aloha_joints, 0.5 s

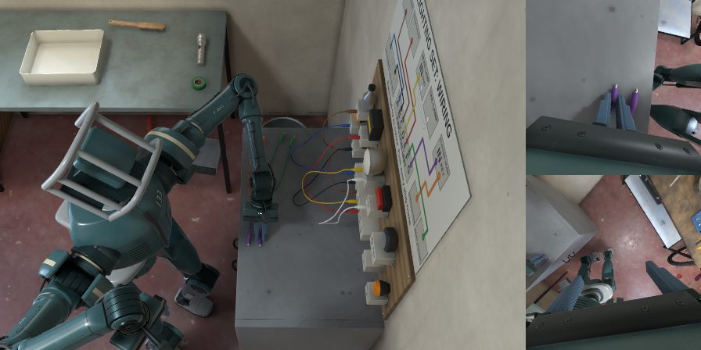R joints 160 49 -118 101 -42 111 -131, 322 -252 1339, 0 0 -100, 0 -100 0, 110. L joints 79 84 -109 132 77 -41 -19, 325 233 915, 20 -44 -87, -91 -42 0, 10. Torso joints 453. Base. Camera 671 -365 2421, -26 46 -85, 88 47 -1
[1.373, 1.464, -1.900, 2.306, 1.352, -0.712, -0.323, 0.09, 2.795, 0.857, -2.053, 1.755, -0.739, 1.930, -2.283, 1.00, 0.453, 0.000, 0.000, 0.000]

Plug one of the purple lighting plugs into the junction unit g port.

[1.452, 1.618, -1.798, 2.376, 1.517, -0.850, -0.393, 0.00, 2.795, 0.857, -2.053, 1.755, -0.738, 1.930, -2.282, 1.00, 0.453, 0.000, 0.000, 0.000]
